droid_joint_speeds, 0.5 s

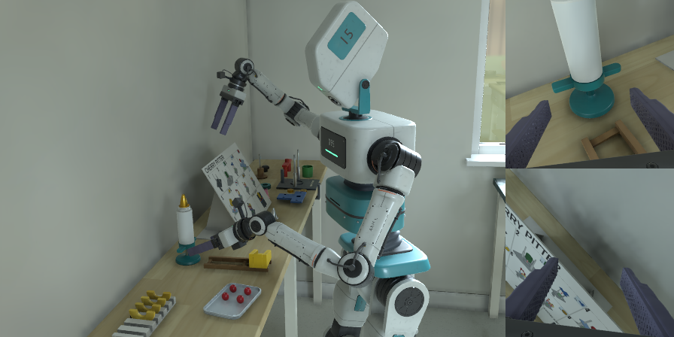R joints 108 87 -65 97 -87 107 -2, 410 -513 354, 43 1 -90, 20 -98 8, 82. L joints 29 17 -46 101 -149 45 2, 556 -67 68, 59 -66 -46, -75 -67 0, 103. Torso joints 399. Base. Camera 747 1501 739, -22 -94 -26, -97 24 -4

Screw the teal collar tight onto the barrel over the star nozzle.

[-0.13, 0.35, 0.00, -0.26, -0.07, 0.08, -0.62, 0.36, -0.06, 0.00, -0.03, -0.11, 0.00, -0.21, -0.08, 0.19, 0.000, 0.000, 0.000, 0.000]
